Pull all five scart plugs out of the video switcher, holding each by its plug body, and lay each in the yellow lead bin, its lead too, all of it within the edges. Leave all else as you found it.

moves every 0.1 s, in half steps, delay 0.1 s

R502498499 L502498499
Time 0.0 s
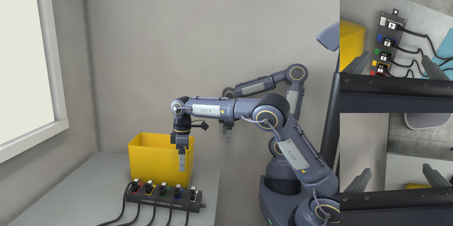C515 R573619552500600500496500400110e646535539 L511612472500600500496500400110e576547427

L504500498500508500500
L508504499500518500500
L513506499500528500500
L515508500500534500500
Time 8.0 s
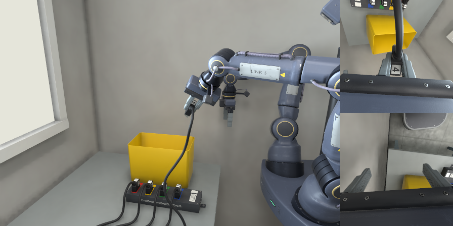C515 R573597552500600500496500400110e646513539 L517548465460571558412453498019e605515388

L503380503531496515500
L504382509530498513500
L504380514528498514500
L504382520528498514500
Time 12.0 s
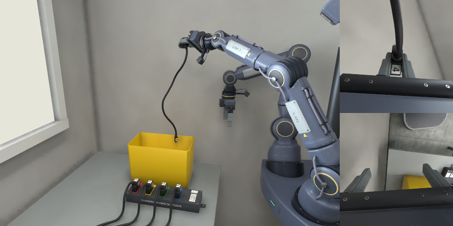C515 R573597553500600500496500400110e646513539 L514503553437509577432445451019e590521444

L475612513473498479500
L474612509473500479500
L472610501474500481500
L473612494472498482500
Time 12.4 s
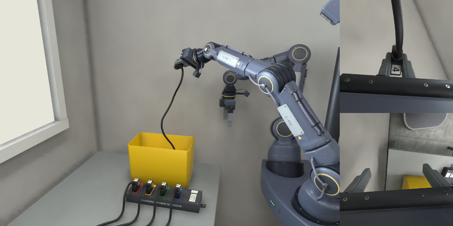C515 R573597553500600500496500400110e646513539 L508529556440534572424447461019e584527449

L478612485472498482500
L486604482473502483500
L495582483469508494500
L502562484467514506500
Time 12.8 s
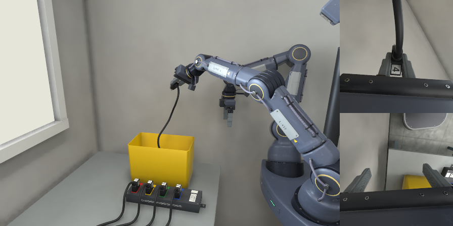C515 R573597553500600500496500400110e646513539 L503552553445555563418448475019e578532451

L506552484467518510500
L507552482470520511500
L506554480469522509500
L506548478469522509500
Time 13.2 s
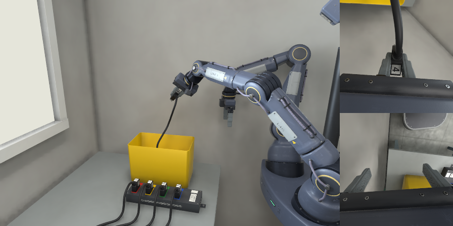C515 R573597553500600500496500400110e646513539 L504564550450565557421439500019e576534451

L503550477469522509500
L500552476470524507500
L500550476472524506500
L498550475472524506500
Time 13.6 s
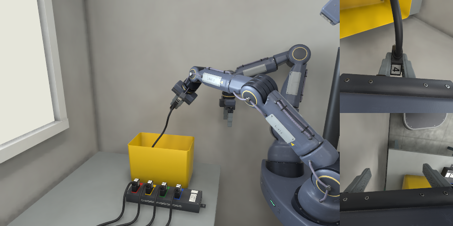C515 R573597553500600500496500400110e646513539 L504575545455574550427437528019e573536450

L495550474472524506500
L494550476472526506500
L492550477472528506500
L493548479476528504500
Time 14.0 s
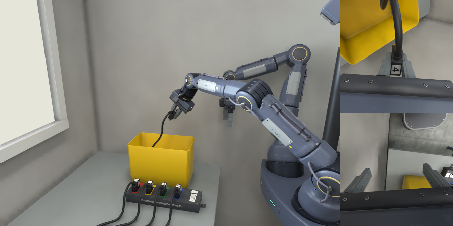C515 R573597553500600500496500400110e646513539 L502586541460582542437443552019e570539451

L494548481477528502500
L492550482474528501500
L494550485476530500500
L497550488479530498500
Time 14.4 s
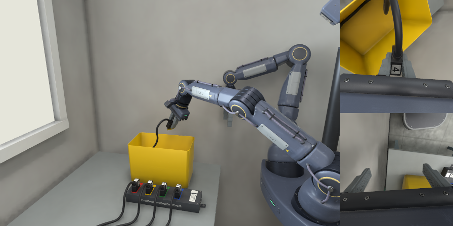C515 R573597553500600500496500400110e646513539 L500599537469589533454456577019e565549455

L500552489482532499500
L500552491485534500500
L506552493487536499500
L508554494487536499500
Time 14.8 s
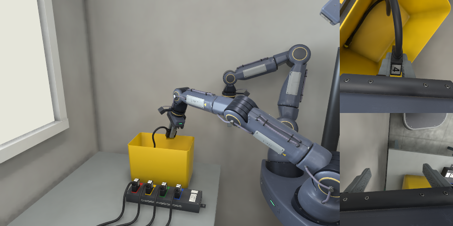C515 R573597553500600500496500400110e646513539 L500609536477593529472466590019e562555457

L513552494488536499500
L515554494488536497500
L516554493489536496500
L518558492491534495500
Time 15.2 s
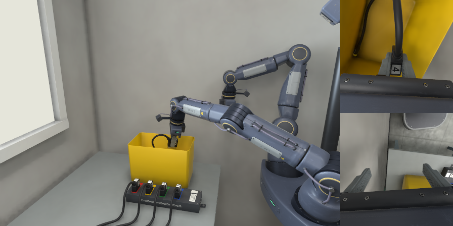C515 R573597553500600500496500400110e646513539 L503623535488596524501476597019e559564459

L521574493495524493500
L525594493498512490500
L525594493500504489500
L524586494500502491500
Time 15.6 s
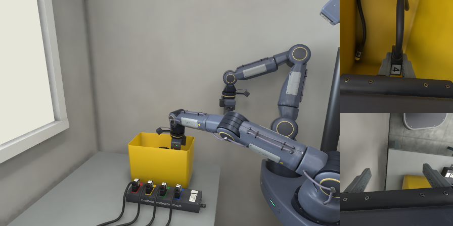C515 R573597553500600500496500400110e646513539 L507642534497597523511478597019e556572459

L517566495
L509542496501498497540
L505520496500498500540
L501506497500500500540
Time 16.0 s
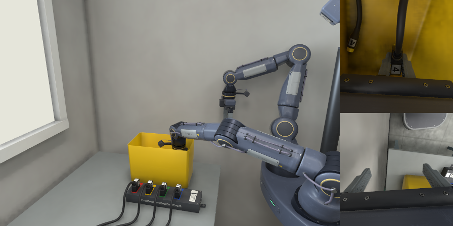C515 R573597553500600500496500400110e646513539 L510653534500597523510477597019e554576458

L501500497500500500540
L504498498500500500531
hold
hold
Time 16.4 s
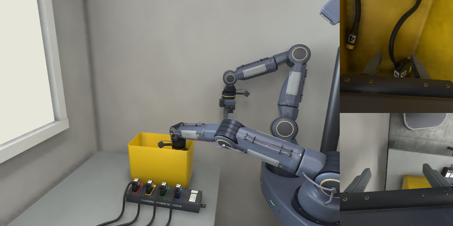C515 R573597553500600500496500400110e646513539 L509653533499597523511478597066e554576458

L501498497
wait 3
L501466497
L499432498
L496408500
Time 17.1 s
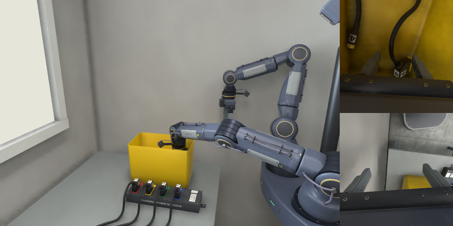C515 R573597553500600500496500400110e646513539 L509648533499597523510477597066e555573458

L496400500500498500500
L496402500502486499500
L495410498502472499500
L495414493502464499500
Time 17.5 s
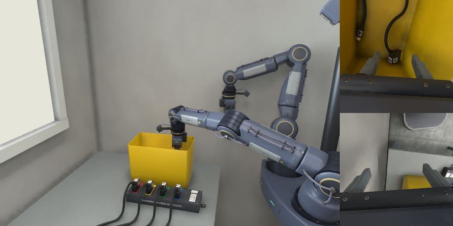C515 R573597553500600500496500400110e646513539 L508630534499597523506477597066e557567458

L495416489502464499500
L497418479500464496500
L499426468499464494500
L498438451496466491500
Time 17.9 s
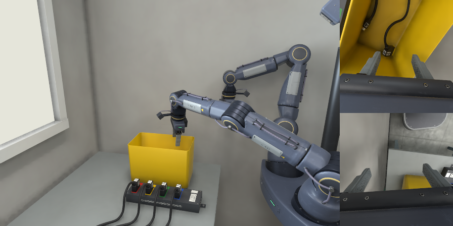C515 R573597553500600500496500400110e646513539 L506610531494597523476476594066e561556457

L502458436493468488500
L503476427490468487500
L506494425488468488480e491476456
L508508420489466490500
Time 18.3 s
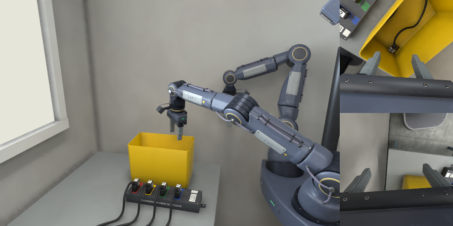C515 R573597553500600500496500400110e646513539 L506602517497599516451485586066e560550448

L507514421492468492500
L508518418493466494500
L506522419493464494500
L506528419494464496500
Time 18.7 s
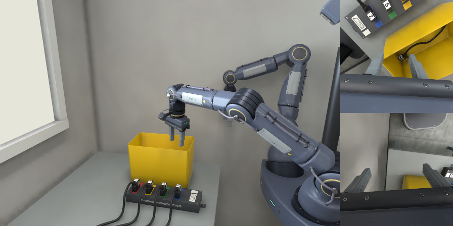C515 R573597553500600500496500400110e646513539 L507606500499600509430493571046e560542435

L506534423494464496500
L505542432495464498500
L504554439495464498500
L504564455495466498500
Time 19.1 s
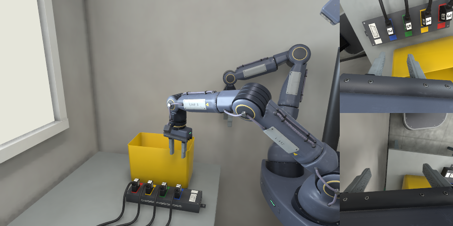C515 R573597553500600500496500400110e646513539 L507615484499600505413497549046e561538426

L505568467493468499500
L504564479495472498500
L502548490497480499500
L502526495498490501500
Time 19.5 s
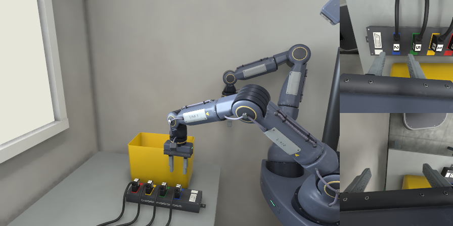C515 R573597553500600500496500400110e646513539 L508628478500600501404500530046e560540426

L504506498
hold
hold
hold
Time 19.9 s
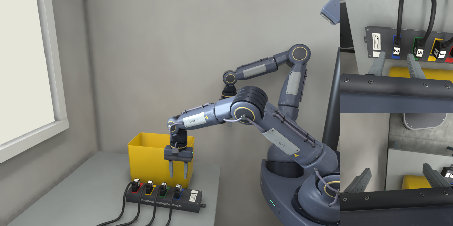C515 R573597553500600500496500400110e646513539 L508631478500600500403500525046e559541427

hold
L500498500
hold
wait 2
L504528498500498500500
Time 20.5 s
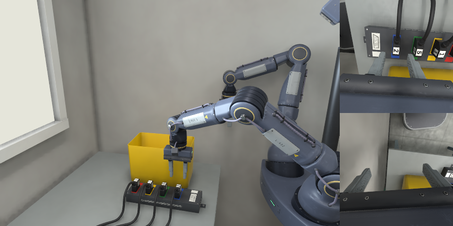C515 R573597553500600500496500400110e646513539 L507631478500600500403500525046e559541427

L503558497
L501572497
L499568498
L501554497
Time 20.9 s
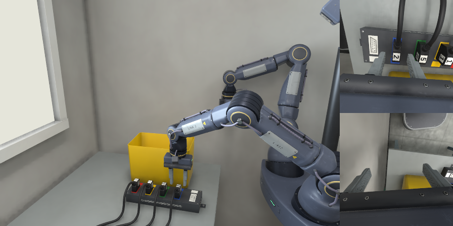C515 R573597553500600500496500400110e646513539 L508644478500600500403500525046e555547429

L503538497500500500460
L504520498500500500460
L502508499500500500460
hold
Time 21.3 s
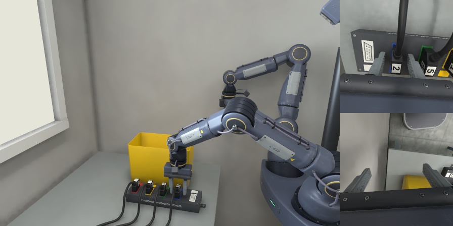C515 R573597553500600500496500400110e646513539 L508651478500600500403500525046e553550430

hold
L502498499500500500470
hold
hold
